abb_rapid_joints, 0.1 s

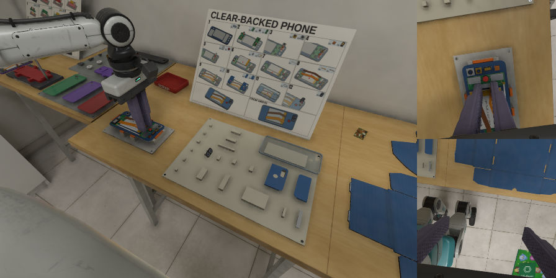R joints 170 58 -122 107 -41 115 -132, 278 -305 1199, 0 0 -100, 0 -100 0, 128. L joints 103 71 -104 99 94 -88 -63, 442 409 893, 0 0 -100, -100 0 0, 15. Torso joints 316. Base. Head 28 46. Camera 139 37 1286, 62 33 -72, 47 -88 0
T_ROB_R: MoveAbsJ [169.5,57.6,-122.4,106.7,-41.4,115.2,-131.6], vmax, fine, tool0;
T_ROB_R: g_MoveTo 128.0;
T_ROB_L: MoveAbsJ [102.7,71.1,-103.9,98.6,93.9,-87.6,-63.3], vmax, fine, tool0;
T_ROB_L: g_MoveTo 15.5;
Set_torso [315.8];
Set_base [0.0,0.0,0.0];
Set_head [28.0,45.9];

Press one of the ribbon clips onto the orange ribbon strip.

T_ROB_R: MoveAbsJ [169.7,57.8,-122.4,106.8,-41.4,115.4,-131.5], vmax, fine, tool0;
T_ROB_L: MoveAbsJ [105.0,70.9,-103.2,99.5,95.1,-90.3,-62.1], vmax, fine, tool0;
Set_base [0.2,0.0,0.0];
